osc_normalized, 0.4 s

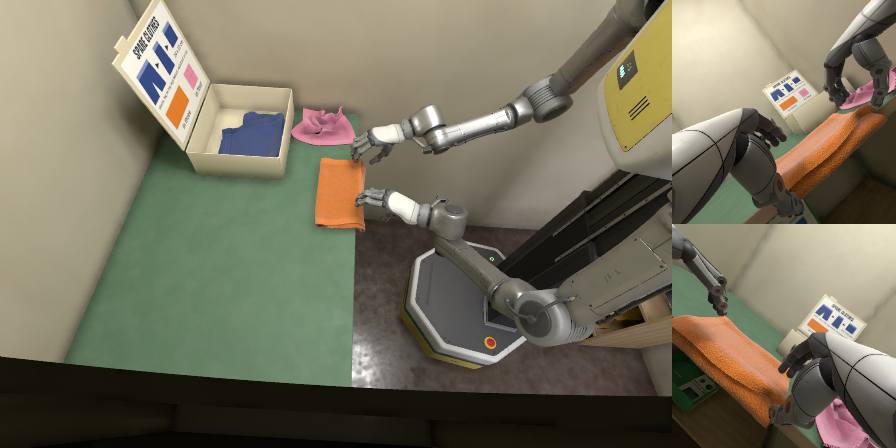R 580 -118 831, 43 19 -88, 81 37 47, 50, tips 13 18 134, 24 83 135, 7 85 135, -11 85 131. L 521 55 825, 67 -6 -74, -74 6 -67, 86, tips 10 0 134, 25 -101 136, 7 -102 136, -11 -102 132. Base. Camera 520 609 1654, 10 -49 -87, -97 -25 3

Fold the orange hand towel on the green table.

[0.072, -0.021, -0.028, -0.075, 0.165, -0.048, 0.03, 0.002, 0.015, 0.000, 0.000, -0.001, 0.000, 0.000, -0.007, 0.000, 0.000, 0.000, 0.000, 0.000, 0.000, 0.000, 0.000, 0.000, 0.000, -0.65, 0.000, 0.000, 0.000, 0.000, 0.000, 0.000, 0.000, 0.000, 0.000, 0.000, 0.000, 0.000, 0.000, 0.000, 0.000]
